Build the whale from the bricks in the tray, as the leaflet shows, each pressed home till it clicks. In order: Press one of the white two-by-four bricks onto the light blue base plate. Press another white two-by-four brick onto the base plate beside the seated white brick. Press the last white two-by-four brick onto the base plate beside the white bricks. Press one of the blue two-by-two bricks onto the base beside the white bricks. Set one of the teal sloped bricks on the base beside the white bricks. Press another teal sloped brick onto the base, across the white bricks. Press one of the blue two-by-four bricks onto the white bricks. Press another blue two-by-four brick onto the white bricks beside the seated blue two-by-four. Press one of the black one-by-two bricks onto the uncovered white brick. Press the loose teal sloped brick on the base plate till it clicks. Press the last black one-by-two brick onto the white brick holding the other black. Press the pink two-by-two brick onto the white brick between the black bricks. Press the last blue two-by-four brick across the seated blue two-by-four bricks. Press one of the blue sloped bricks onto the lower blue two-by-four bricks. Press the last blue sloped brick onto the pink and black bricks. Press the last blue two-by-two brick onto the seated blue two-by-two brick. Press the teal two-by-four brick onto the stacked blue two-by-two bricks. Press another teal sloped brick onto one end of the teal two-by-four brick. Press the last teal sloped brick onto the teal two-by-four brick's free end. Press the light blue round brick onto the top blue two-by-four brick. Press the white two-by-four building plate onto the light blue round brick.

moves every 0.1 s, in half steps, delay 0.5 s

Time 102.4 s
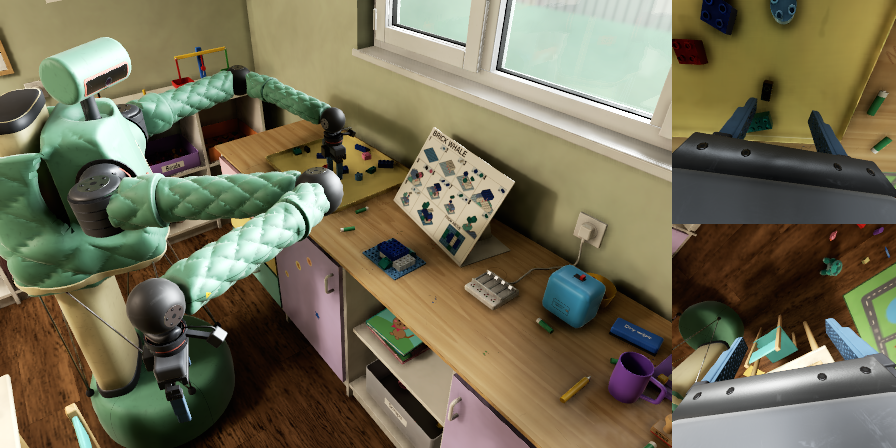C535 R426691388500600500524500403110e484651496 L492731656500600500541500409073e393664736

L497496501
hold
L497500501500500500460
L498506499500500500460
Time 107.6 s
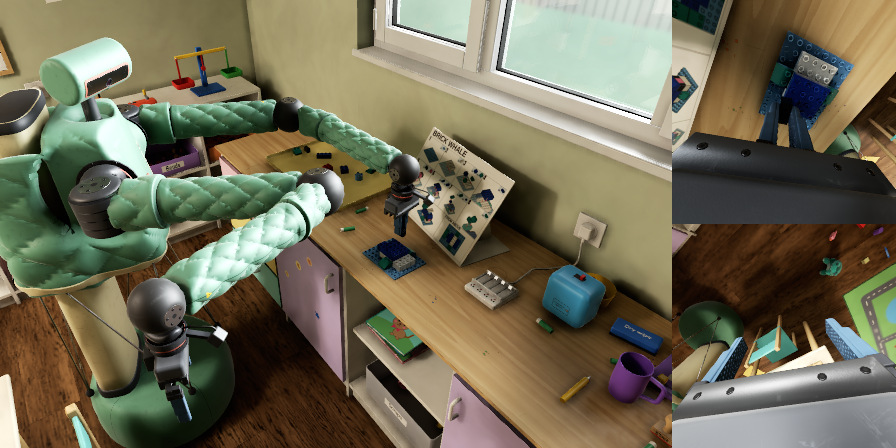C535 R426691388500600500524500403110e484651496 L546727549499600501425500434015e455664634

hold
hold
L496504503
L496508503500502500500
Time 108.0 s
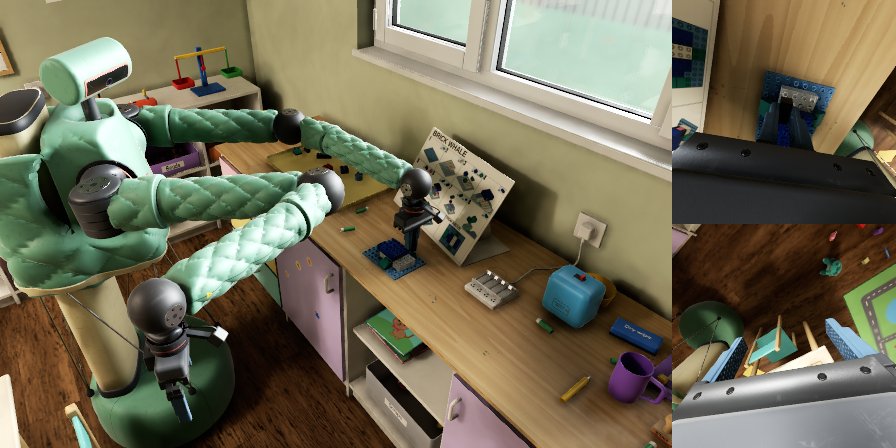C535 R426691388500600500524500403110e484651496 L551731540500600500418500443015e456667624

L496514503
L496516503
L496514503
L496510503
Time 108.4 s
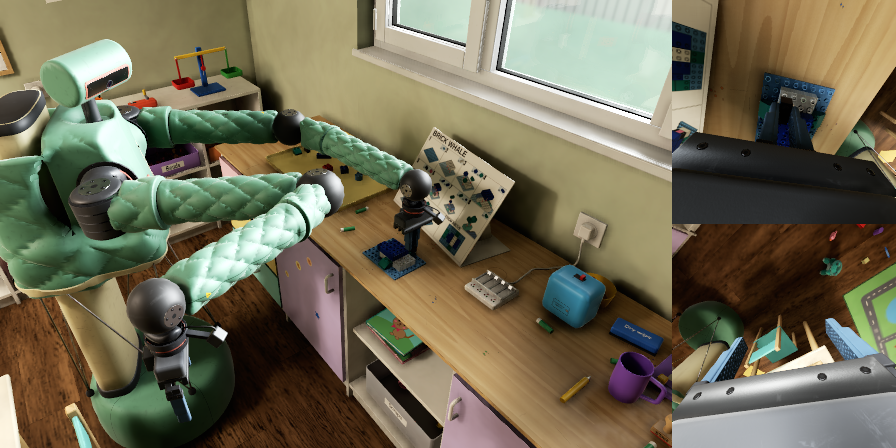C535 R426691388500600500524500403110e484651496 L551731540500600500418500443015e456667624

L496508503
L496506503
L496506503
L497506501
